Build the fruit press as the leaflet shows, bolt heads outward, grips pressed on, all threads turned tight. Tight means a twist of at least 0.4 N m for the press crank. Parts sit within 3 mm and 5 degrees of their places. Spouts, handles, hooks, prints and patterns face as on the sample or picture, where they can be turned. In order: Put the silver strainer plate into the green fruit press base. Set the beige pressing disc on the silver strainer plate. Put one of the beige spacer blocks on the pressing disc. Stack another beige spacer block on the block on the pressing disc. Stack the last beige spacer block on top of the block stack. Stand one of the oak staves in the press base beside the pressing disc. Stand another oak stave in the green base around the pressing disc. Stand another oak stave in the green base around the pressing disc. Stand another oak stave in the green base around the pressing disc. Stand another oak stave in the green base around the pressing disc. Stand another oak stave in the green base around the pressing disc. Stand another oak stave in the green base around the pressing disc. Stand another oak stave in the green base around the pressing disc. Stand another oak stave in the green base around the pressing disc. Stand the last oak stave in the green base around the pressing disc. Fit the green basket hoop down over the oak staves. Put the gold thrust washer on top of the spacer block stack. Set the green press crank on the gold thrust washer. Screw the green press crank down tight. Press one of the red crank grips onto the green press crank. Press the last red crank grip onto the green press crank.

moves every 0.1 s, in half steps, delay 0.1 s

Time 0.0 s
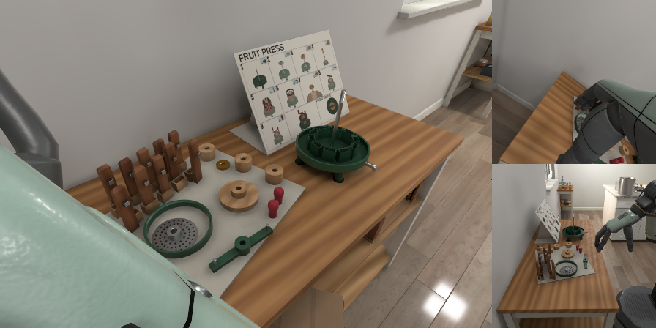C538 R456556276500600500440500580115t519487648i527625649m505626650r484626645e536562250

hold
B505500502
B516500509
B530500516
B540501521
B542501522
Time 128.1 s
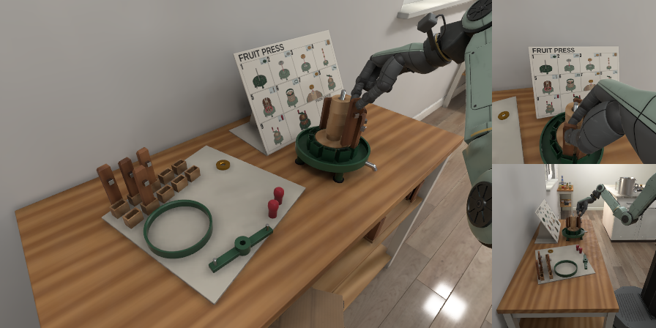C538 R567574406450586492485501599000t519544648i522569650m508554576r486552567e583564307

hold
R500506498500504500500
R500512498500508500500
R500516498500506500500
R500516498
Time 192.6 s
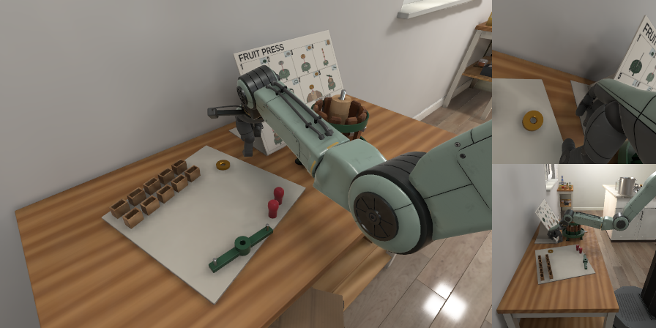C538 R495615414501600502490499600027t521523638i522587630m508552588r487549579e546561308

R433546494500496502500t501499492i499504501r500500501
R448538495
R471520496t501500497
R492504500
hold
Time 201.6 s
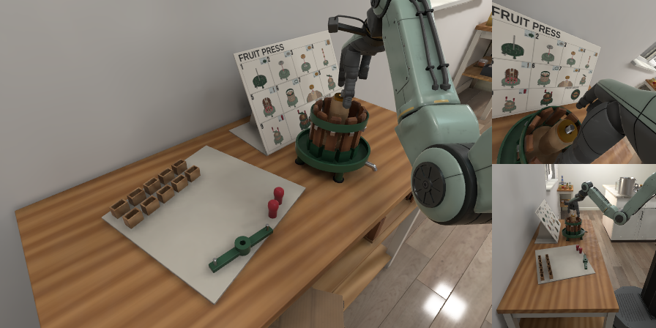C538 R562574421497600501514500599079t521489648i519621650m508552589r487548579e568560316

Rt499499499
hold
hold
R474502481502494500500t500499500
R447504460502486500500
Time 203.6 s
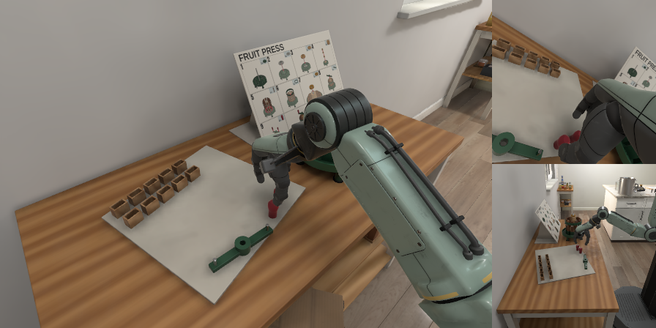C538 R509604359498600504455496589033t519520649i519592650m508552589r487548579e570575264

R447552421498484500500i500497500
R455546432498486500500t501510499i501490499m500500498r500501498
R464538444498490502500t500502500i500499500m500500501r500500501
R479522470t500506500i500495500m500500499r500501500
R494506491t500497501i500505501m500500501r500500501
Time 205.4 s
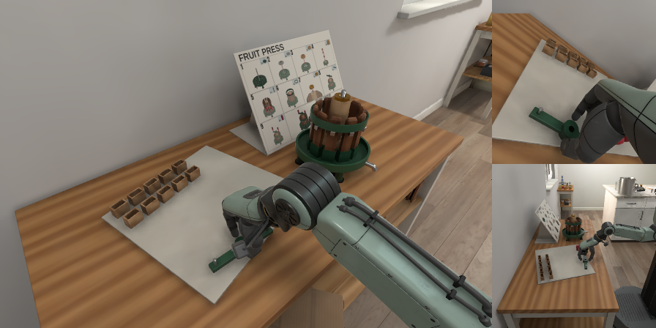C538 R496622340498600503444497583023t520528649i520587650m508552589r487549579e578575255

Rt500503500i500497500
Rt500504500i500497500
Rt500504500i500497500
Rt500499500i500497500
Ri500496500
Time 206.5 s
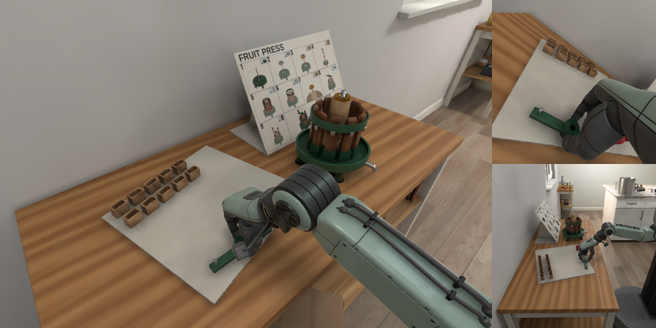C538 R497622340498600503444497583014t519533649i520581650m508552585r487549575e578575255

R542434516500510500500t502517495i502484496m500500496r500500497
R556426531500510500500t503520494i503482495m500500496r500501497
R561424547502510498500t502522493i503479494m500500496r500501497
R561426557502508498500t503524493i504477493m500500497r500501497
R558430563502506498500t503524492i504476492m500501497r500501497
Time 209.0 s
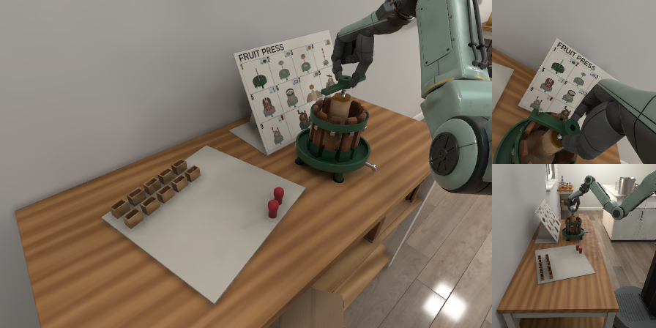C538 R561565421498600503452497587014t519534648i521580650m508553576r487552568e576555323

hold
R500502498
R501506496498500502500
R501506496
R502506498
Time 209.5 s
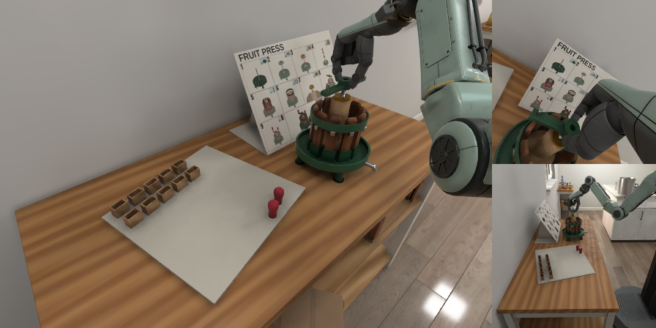C538 R561566421497600503452496587014t519534648i521580650m508553576r487552568e576555322

R500510498t504524493m500501500
R500514498500506500500
R500508498500534500500
R498500498500564500500
R497500496500578500500
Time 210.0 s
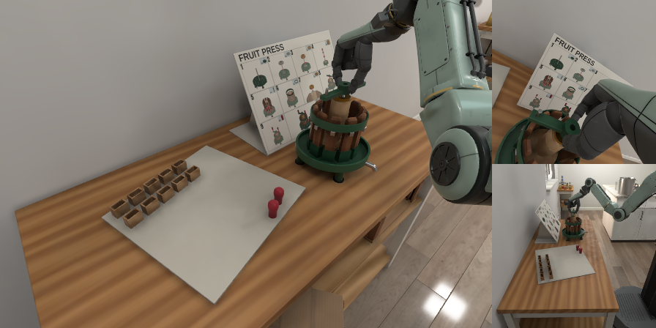C538 R562569421497600502462497592014t518534648i521580650m508554576r487552568e575557320

R497498496500580500500
R498496498500574498500t506523493i503477493
R498494498502548498500
hold
hold
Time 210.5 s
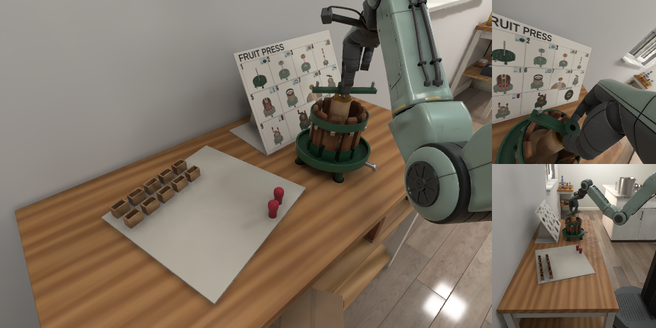C538 R561569420499600504525497597014t519534648i520581650m508554576r487552568e566560316

hold
R500494498500500500500
R500492498
hold
hold
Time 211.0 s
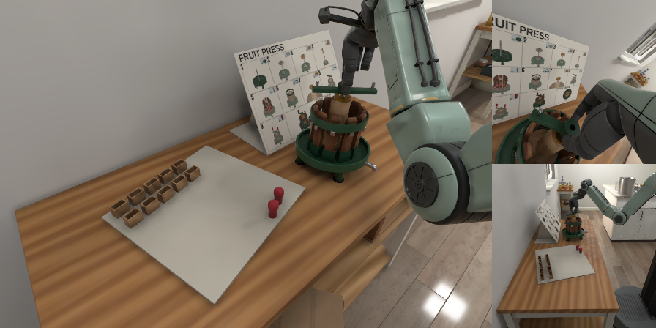C538 R561569420499600504526497597014t519534648i520581650m508554576r487552568e565560316

R500500500t503512497i502488497
R500502500t499500500i500499500
R508494500504498497500t500499500i500501500
R521486504507494496500i500501500
R551484520509494496500t500501500i500501500
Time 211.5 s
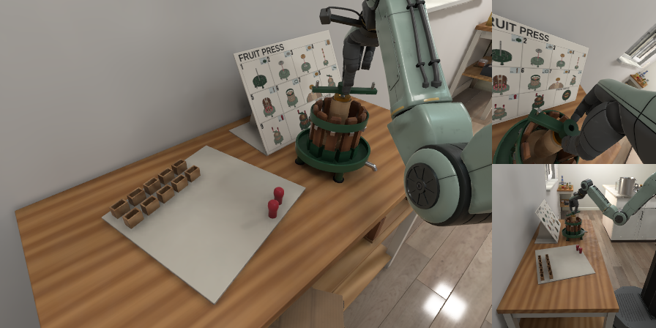C538 R562568421500600506524494597018t519531649i520581650m508554576r487552568e566560316

R573488544507494496500t500502499i500502500
R552494583508494498500t500499499i499505500m500500501r500500501
R515502603510494498500t500491500i499509500m500499506r500498505
R497516574511496496500t500487500i499511500m500500507r500497508
R497528527514498497500t500487500i500512500m500500507r500497508
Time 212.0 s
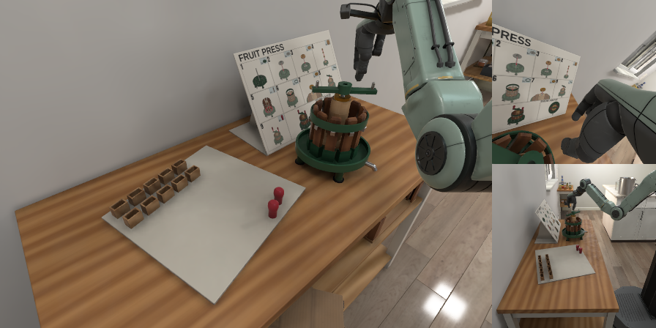C538 R574566439502599514519486597025t519527649i519589650m508554579r487551571e571554324

R510520480510498498500t500488500i500512500m500500507r500499506
R518506449t500488500i500512500m500499506r500499504
R494500434t500488500i500511500
R461502429t500488500i500511500m500499502r500500502
R423504447498498500500t501483500i500511500
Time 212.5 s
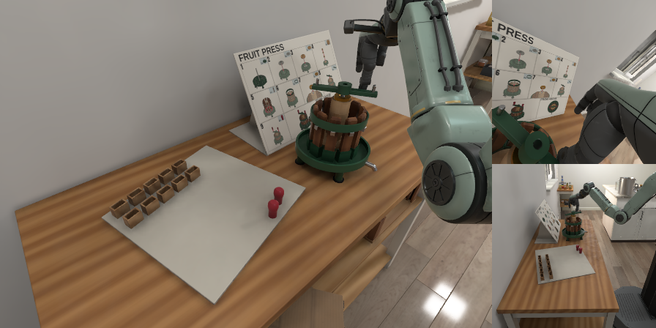C538 R574569430504598519517480596050t517511649i519607650m508553589r487548579e571560316

R401504478t503480499i500511500
R405504524t505480498i501510499
R423504563t505481495i500508498
R463502587t504488496
R506500595500498500500i500503499
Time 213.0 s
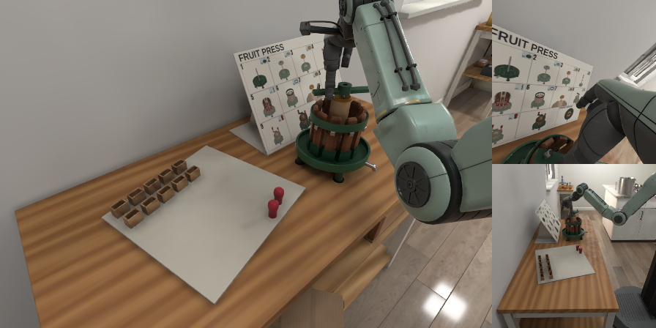C538 R552570435504598518516481597088t520480645i519623649m508552589r487549580e562559316

R547500580t503501500
R580500553t502505502
R596500511t499507503
R596500470t496508504
R569500430502498500500t494508503
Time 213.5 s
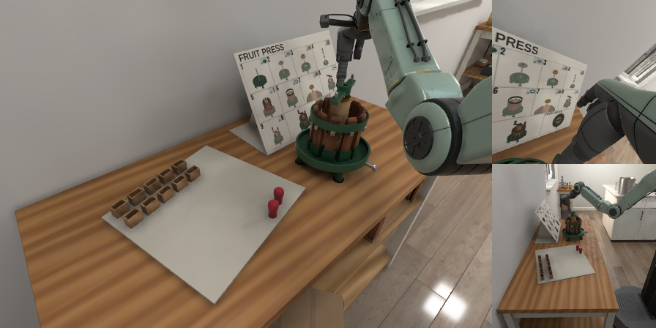C538 R569570448503598518516482597089t526481645i520625648m508552589r487549580e568551328

R534502407t493506502
R484502405500498500500
R444502420t496500500
R415502454
R403502496t500496499
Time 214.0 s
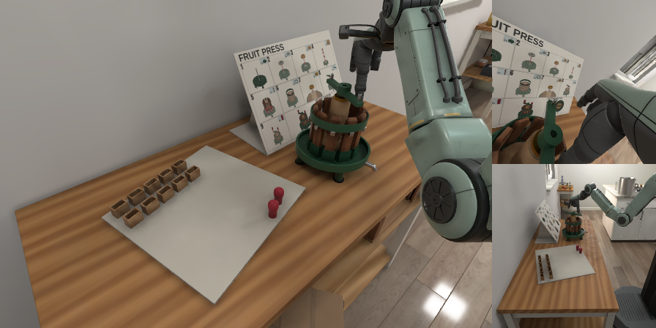C538 R568570426503598520515480597079t517491648i520625648m508552589r487549580e570563311

R412502539498498500500t502496499
R434502573t503497499
R476502593t504498500
R520500594t504500500
R560498571t504502501
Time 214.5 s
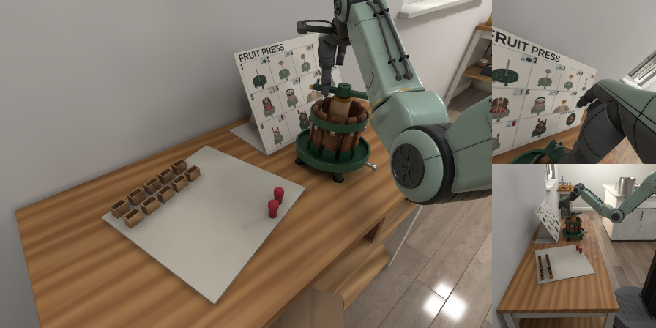C538 R552571442503598518514481597086t518484646i520625648m508552589r487549580e562556321

R588498541
R597498496502498500500t500504501
R589500455t498504501
R557502423
R517500405t496500500
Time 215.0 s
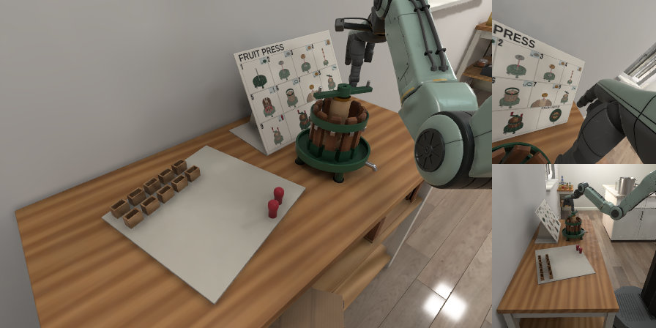C538 R574571443503598519513481597081t522489648i520625648m508552589r487549580e571554325

R471502408500498500500
R432502428t497497499
R408502470t499496498
R402502510t501496498
R419502554498498500500
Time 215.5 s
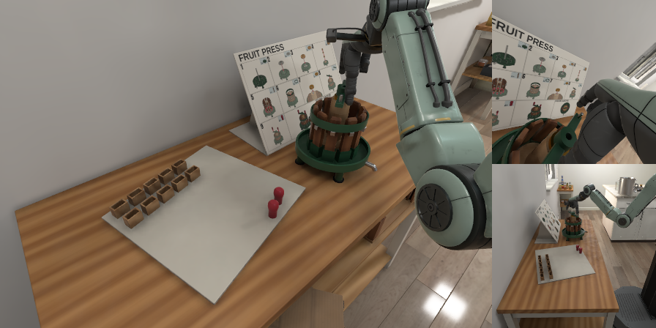C538 R560571426503598520512480597081t516488647i520625648m508552589r487549580e567563310

R445500581t504498499
R481500584t505501500
R511500571t504503501
R517498541t503505502
Rt501507502
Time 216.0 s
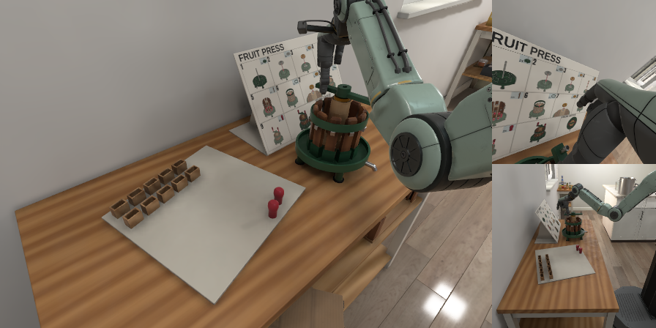C538 R552571445502598518511481598084t521486646i520625648m508552589r487549580e562554324

Rt500504502
Rt499503501
Rt498502501
Rt498503500
hold
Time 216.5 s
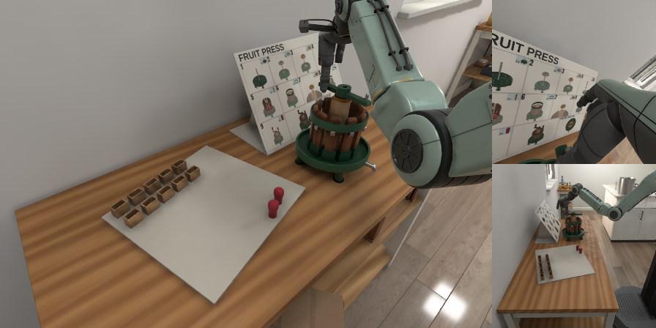C538 R553571445502598519511481597080t521489648i520625648m508552589r487549580e563553325

hold
hold
hold
Rt498501500
hold
hold
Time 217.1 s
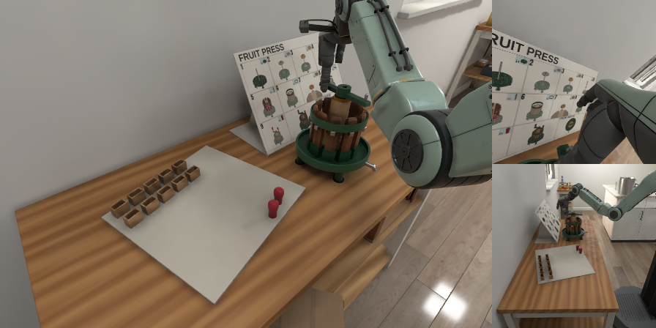C538 R553571445502598519512481597078t520491648i520625648m508552589r487549580e563553325

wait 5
Rt499500500
hold
hold
Rt500501500
hold
hold
R512500516500484500500
R529502531500470500500
R554500523500468500500
R568500502500468500500
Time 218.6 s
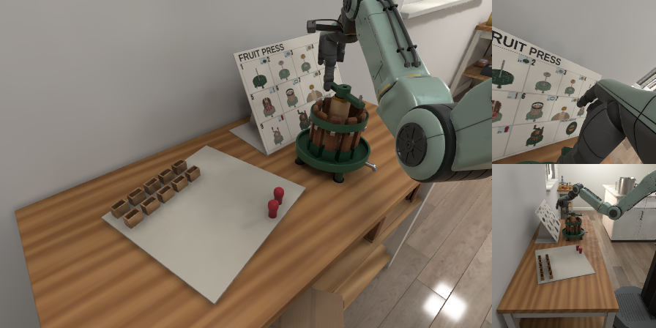C538 R555571448500598519501481598078t521491647i520625648m508552589r487549580e566551327

R565500468500466500500
R550500438500466500500t497501500
R519500416500466502500
R487500407500466502500
R459502423498466500500
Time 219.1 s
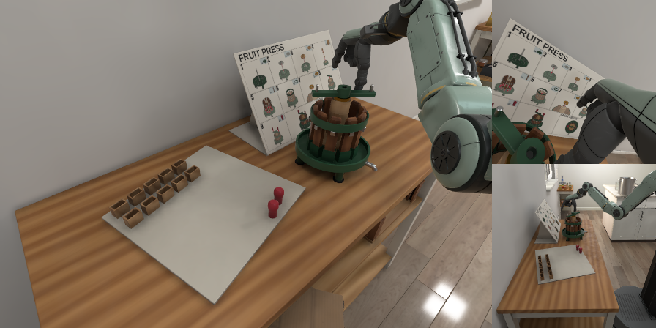C538 R568571438494598519471480594075t519495648i520625648m508552589r487549580e577556322

R445504444496472499500
R463508469489508496500t501498500
R487512484481548496500t503498500
R501512485478562494500t503498500
R507512482479562496500t504499500
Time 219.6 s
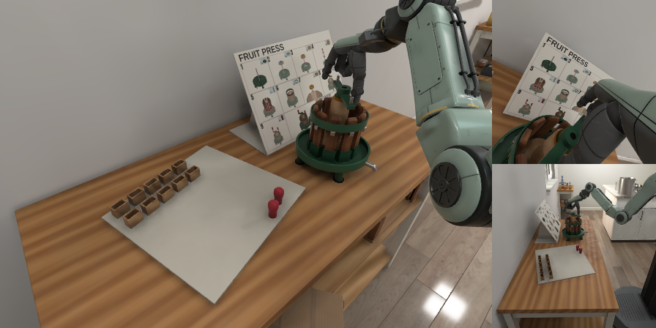C538 R559573424496599512470488595077t517493648i520625648m508552589r487549580e573561315

R508508488484570499500t504499500
R507504494492578500500t504499500
R502500498496580499500t504499500
R500498498498580500500
R500498500505572505500t504499500
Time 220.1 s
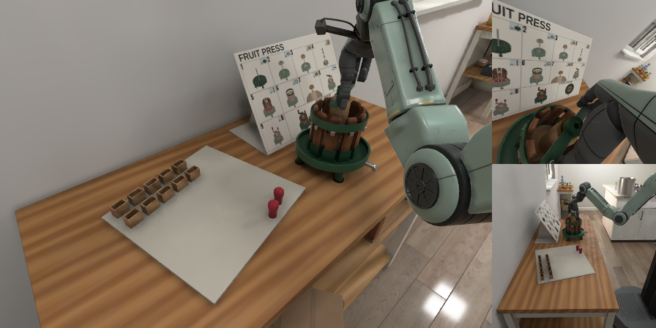C538 R561575421499600500536500593077t519493648i520625648m508552589r487549580e564560316

R500498500508560509500
R500498498508548509500t506499500
R500498500508536507500t507499500
R500498500505522503500t508499500i497499500
Rt510499500
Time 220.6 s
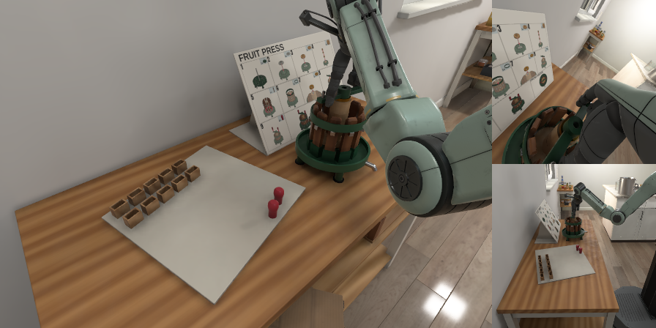C538 R561575421494600508576500565077t516493647i522625648m508552589r487549580e560558318

Rt511499501i496499500
Rt512499501
Rt512498500i495499499
Rt513499500i495498499
hold
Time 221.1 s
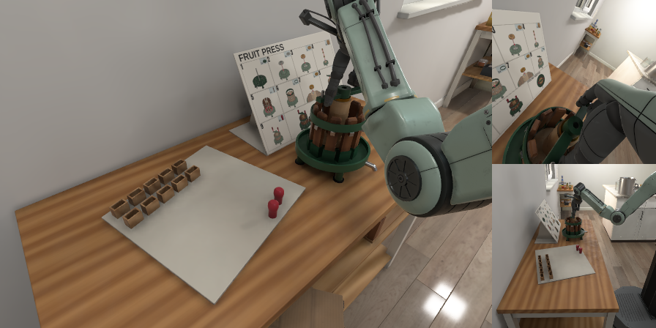C538 R561575421494599508577500564078t517492648i522625648m508552589r487549580e559558318

R498498500502510502500i496497500
R500498500505524503500t511499500i496495501
R500498498508536507500t510499500i496493502
R498498498507534505500t509499500i496492502
R498500498505528503500t509500500i496490502
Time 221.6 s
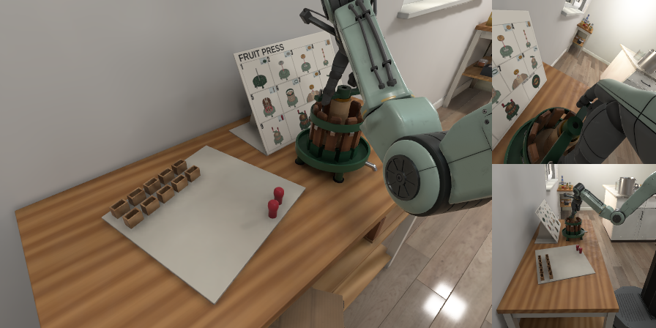C538 R562575421492599512584500554077t518491648i521623648m508552589r487549580e559558318

R498500498503520504500i496489502
Ri495488502
Rt512500500i495487502
R497500496
Rt511501501i494487502
Rt510502501
hold
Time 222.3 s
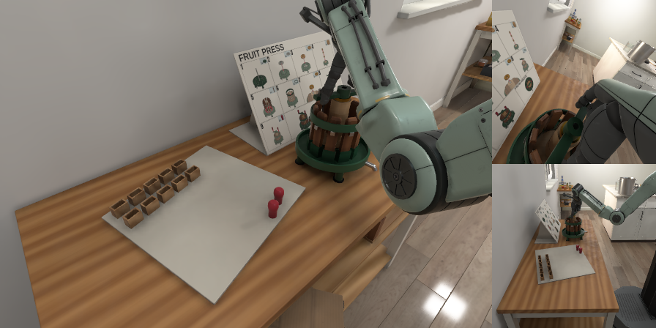C538 R562575421493599516589499546077t514490646i521621649m508552589r487549580e558557318

hold
hold
Ri494487502
hold
hold
Ri493487502
hold
hold
Rt511501501
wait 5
Rt511500501
hold
Rt512500501
hold
hold
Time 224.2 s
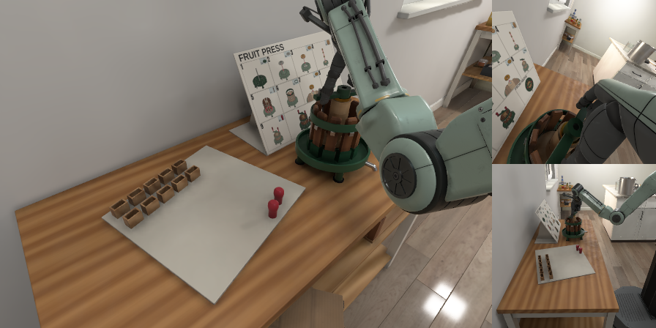C538 R562575421493598516589499546078t513490647i519621650m508552589r487549580e558557319

hold
Ri495487502
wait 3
R497500495494492499500
R497496496491476496500
R498488498491470496500t508501500
R496476499491470496500i499493501
R498462500493476495500t499499500i500501500
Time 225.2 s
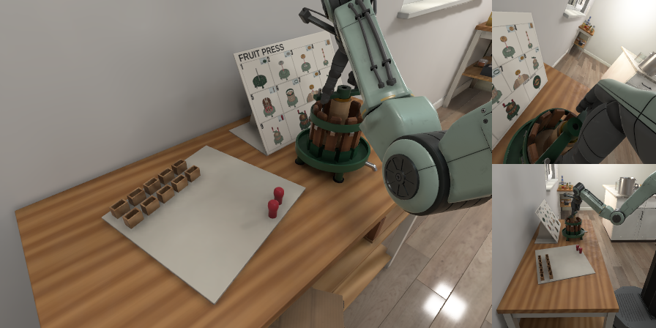C538 R561574421494599510579499561072t524491648i516611651m508552589r487549580e559557318

R500456498495482497500t495496500i502512498
R492458483497480496500i503515497
R480464463499474496500i503512497
R470476445501468496500
R464486434501464496500t499507501i500498500
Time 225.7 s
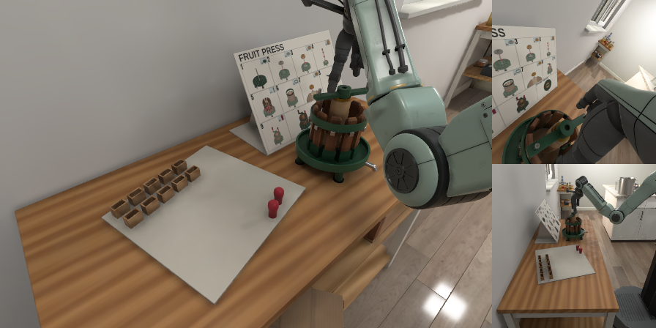C538 R559564417496600505563499578081t520487647i519622649m508552589r487549580e559557319

R461502429501462496500t499510501i500495500
R456516425501462496500t500512501i500493500
R452534426502462498500t500511500i500494499
R449550431500462498500t500511500
R448564437500462498500t500511500i500495499
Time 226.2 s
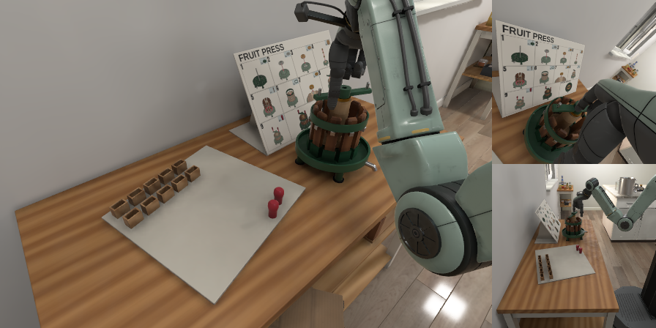C538 R548565398499600506532494595063t520500649i519612651m508552589r487549580e560567301

R445574444500462498500t500511500i500493500
R445582452498462500500t500512500i500490500
R446586458498462500500t500511500i500489500
R448588464498462500500t500510500i500489500
R448588468498464500500t500509500i500489500
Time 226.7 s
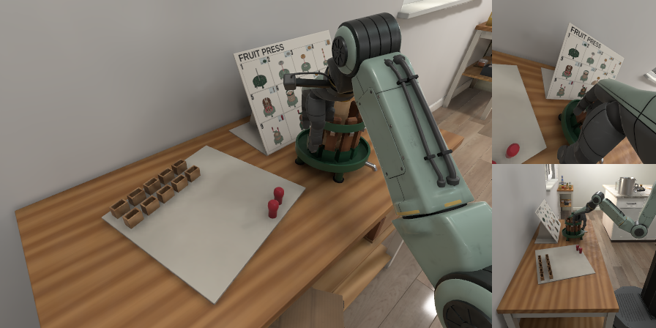C538 R533586383499600505496495600040t520517649i519600650m508552589r487549580e564573280

R451586471498464500500t500502500i500493500
R456578476500466500500t500503499i500495499r500500499
R464566483500470502500t500498500i500499500r500499500
R473550487498476502500t500502500i500496500r500499500
R487528495498488500500t500502500i500496500r499500500
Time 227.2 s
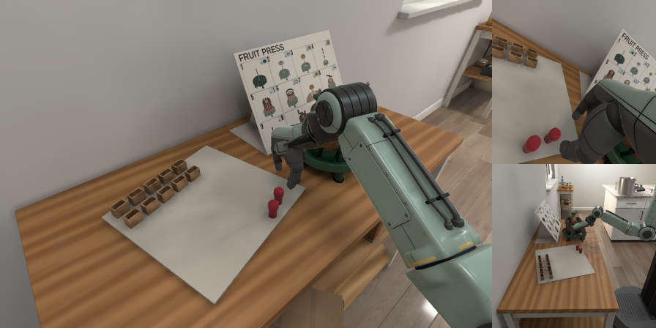C538 R520607375499600504463496593027t519524648i520589650m508552589r487548579e567575270

R496510501500496500500t501511498i502488498m500500497r500501497
Rt500501500i500499500m500500501r500501500
Rt500503500i500496500m499500500
Rt500496501i499505501m499500502
R500506500500500502500m500500501
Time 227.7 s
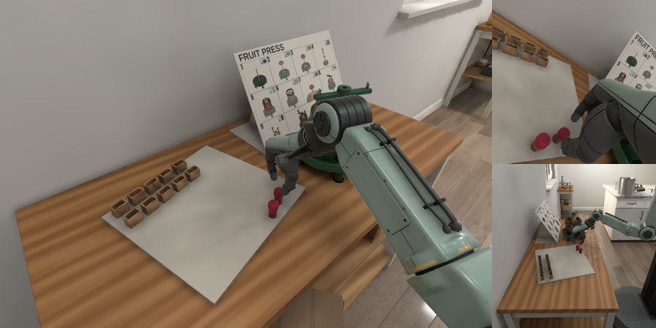C538 R518611375499600503458497591020t520528648i520583650m508552589r487549579e568575270

R500516500t500500501i500499500
R502526500t499504500i500496500
R502528500t499505500
R500522500t500506500i500496500
R500512498i500496500
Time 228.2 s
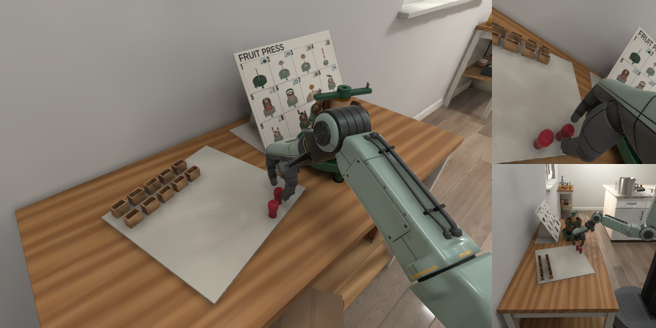C538 R518616375498600503458496591018t519530649i520582650m508552590r487549580e568575269

R500506498t500504500i500496500
R500502500t500504500i501496500
Rt500504500i501496500
Rt500502499i500498499
Rt501508498i501491498m500500498r500500498
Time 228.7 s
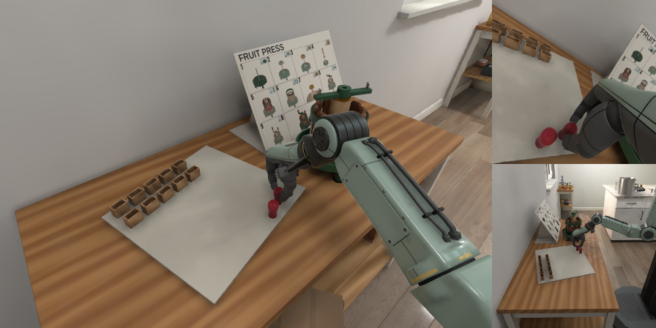C538 R518618375498600503458496591011t520535649i521577650m508552590r487549580e568575269

Rt501515495i502485495m500499496r500500496
Rt502517495i503483495
Rt502518495m500500496r500500497
R500498500m500500496r500500497
R500488500i502484495m500500496r500500497
